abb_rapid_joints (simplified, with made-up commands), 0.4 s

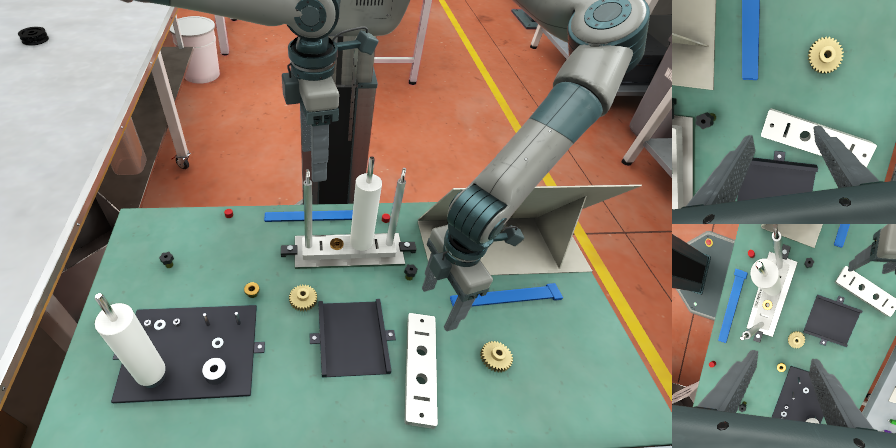R joints 101 29 -100 114 -83 81 -17, 526 -93 1125, -1 1 -100, 98 18 -1, 71. L joints 88 20 -123 75 -82 57 -21, 681 149 882, -1 0 -100, 96 26 -1, 82. Torso joints 845. Base. Camera 1111 -111 1602, -67 7 -74, 7 100 4
T_ROB_R: MoveAbsJ [101.4,29.4,-100.5,114.5,-82.6,81.2,-16.9], v10, fine, tool0;
T_ROB_R: g_MoveTo 71.4;
T_ROB_L: MoveAbsJ [87.7,19.6,-123.4,74.6,-82.1,56.6,-21.4], v10, fine, tool0;
T_ROB_L: g_MoveTo 81.5;
Set_torso [844.8];
Set_base [0.0,0.0,0.0];

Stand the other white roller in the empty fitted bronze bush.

T_ROB_R: MoveAbsJ [100.6,38.7,-101.1,104.8,-83.0,83.5,-32.3], v300, fine, tool0;
T_ROB_R: g_MoveTo 80.4;
T_ROB_L: MoveAbsJ [86.6,17.0,-123.0,68.9,-80.1,56.8,-3.9], v60, fine, tool0;
Set_base [0.0,0.1,0.0];
